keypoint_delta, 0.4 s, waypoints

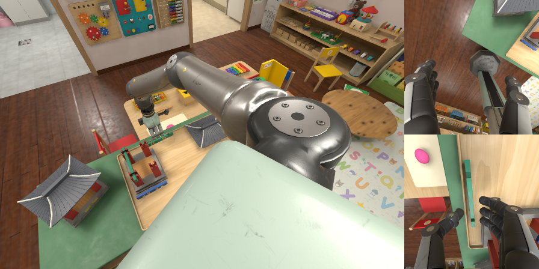R -248 744 564, 1 100 -2, 54 -2 -84, 30, tips 0 -24 145, 23 23 146, 0 23 146, -23 23 146. L -440 391 -94, 0 100 0, 57 0 82, 126, tips 0 76 145, 23 -74 147, 0 -74 147, -23 -74 147. Base. Head -55 53. Camera 834, 0 80 59, 100 0 0

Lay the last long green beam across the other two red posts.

R500559498494500506499500498t500499500i500500500m500499500r500500500 L500500499 B500500500
